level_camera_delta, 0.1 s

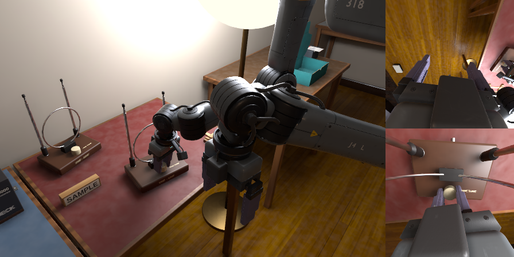R -102 637 709, -15 98 13, 64 0 77, 31. L 69 418 370, 0 100 0, -62 0 79, 94. Base. Camera 698, 0 56 83, 100 0 0

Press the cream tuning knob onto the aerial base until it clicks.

R500505500500500500470 L500500500 B500500500
